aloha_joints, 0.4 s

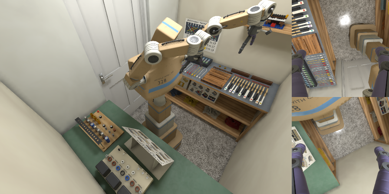R joints 153 -12 -127 64 39 91 -158, 248 58 644, -19 14 -97, 35 94 6, 126, tips 0 -74 146, 0 74 147. L joints 148 2 146 45 -45 113 -163, 388 439 695, 0 0 -100, 0 -100 0, 126, tips 0 75 146, 0 -74 147. Torso joints 676. Base. Camera 679 -614 1227, -55 37 -74, 62 78 -7
[2.585, 0.026, 2.557, 0.784, -0.784, 1.970, -2.836, 1.00, 0.000, 0.075, 0.146, 0.000, -0.074, 0.147, 2.674, -0.207, -2.220, 1.112, 0.686, 1.595, -2.765, 1.00, 0.000, -0.074, 0.146, 0.000, 0.074, 0.147, 0.676, 0.000, 0.000, 0.000]

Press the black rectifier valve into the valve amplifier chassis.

[2.585, 0.027, 2.557, 0.785, -0.785, 1.969, -2.837, 1.00, 0.000, 0.075, 0.146, 0.000, -0.074, 0.147, 2.530, -0.053, -2.021, 1.220, 0.552, 1.543, -2.332, 1.00, 0.000, -0.074, 0.146, 0.000, 0.074, 0.147, 0.676, 0.000, 0.000, 0.001]
